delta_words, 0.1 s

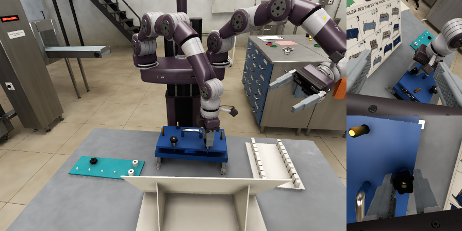R 118 502 618, -1 100 -1, 15 -1 -99, 28. L 328 279 541, -89 40 -21, -34 -29 90, 94. Base. Camera 651, -2 52 85, 100 4 0

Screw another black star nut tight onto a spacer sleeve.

R down 1 tipnear 1 cw 31 tipright 1 close 28 B500500500
